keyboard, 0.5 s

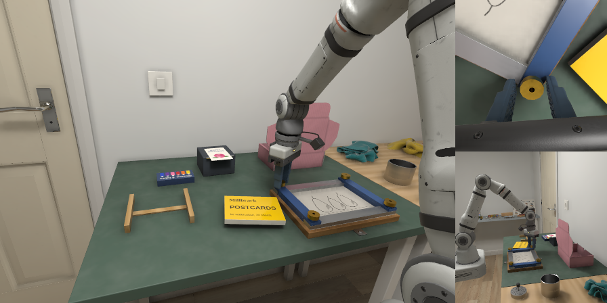R 174 321 613, 0 100 1, -64 1 -77, 36. Camera 376, 1 35 94, 100 -4 0

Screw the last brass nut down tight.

> q59
